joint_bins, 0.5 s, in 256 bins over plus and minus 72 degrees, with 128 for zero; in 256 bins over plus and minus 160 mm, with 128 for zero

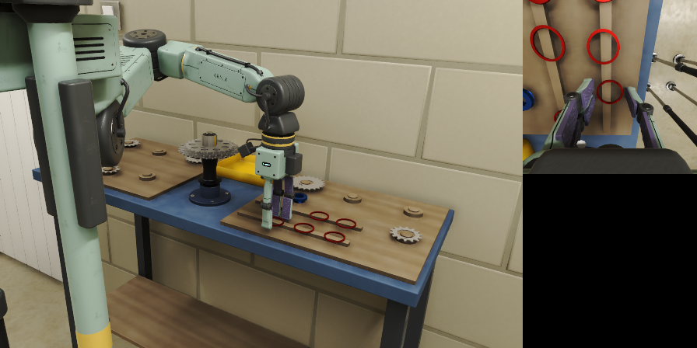R joints -33 104 88 134 -101 -82 -10, 511 -195 34, 0 0 -100, -100 -1 0, 48. Torso joints 618. Base. Camera -208 -580 424, 81 47 -35, 51 -86 3

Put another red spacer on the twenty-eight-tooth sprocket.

128 128 128 128 128 128 128 76 128 128 128 128
